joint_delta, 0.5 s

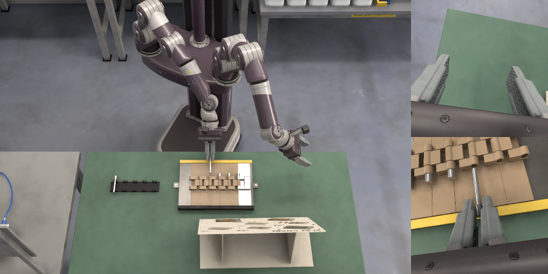R joints -62 21 80 24 -60 29 -96, 414 279 48, 64 31 -70, 43 -90 -1, 11. L joints 45 28 14 90 122 -49 110, 301 632 161, -29 61 -74, 91 42 -1, 77. Torso joints 673. Base. Camera 1252 697 1775, -46 -24 -86, -43 90 -2

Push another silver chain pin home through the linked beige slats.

R503515497492495496504489
